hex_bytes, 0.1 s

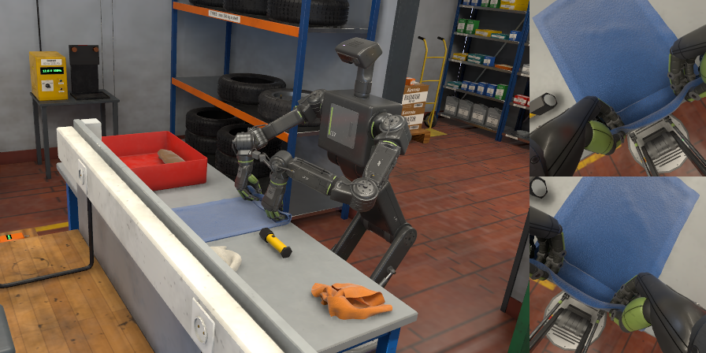R 34 793 1866, 64 74 20, -64 66 -40, 3, tips 16 37 124, 21 55 125, 4 55 123, -12 56 121, -28 54 109. L 115 791 1742, 46 74 49, 64 -66 39, 3, tips 15 -40 123, 21 -57 125, 4 -58 124, -12 -58 121, -27 -57 109. Base. Camera 1670, 3 36 93, 100 -8 0

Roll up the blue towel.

80A8117DB8427FC80DFFF8037ED8048008008008008008008008008008008008008067DB7DB7B87FB801FFF800800800800800800800800800800800800800800800800800800
